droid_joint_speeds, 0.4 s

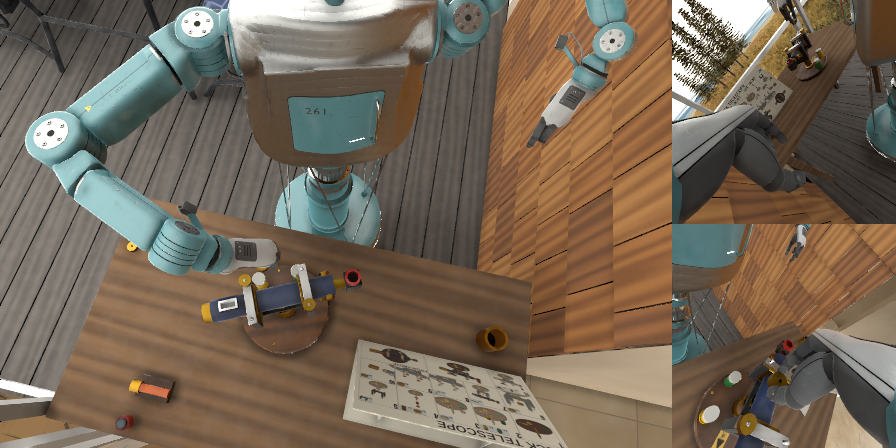R joints 87 56 -82 106 112 -66 -45, 419 -178 303, 0 -1 -100, 0 100 -1, 12, tips 15 27 124, 16 63 125, 7 45 63. L joints 66 140 -85 129 138 -49 -73, 171 460 305, 0 0 -100, -77 64 0, 33, tips 15 -14 124, 15 -80 125, 6 -44 74. Torso joints 402. Base. Camera 646 -72 1122, -34 6 -94, 10 99 2

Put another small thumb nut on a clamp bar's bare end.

[-0.12, -0.56, -0.06, -0.31, 0.01, -0.09, -0.42, 1.00, 0.000, 0.000, 0.000, 0.000, 0.000, 0.000, 0.000, 0.000, 0.000, 0.00, 0.00, 0.00, 0.00, 0.00, 0.00, 0.00, 0.65, 0.000, 0.000, 0.000, 0.000, 0.000, 0.000, 0.000, 0.000, 0.000, 0.001, 0.000, 0.000, 0.000]
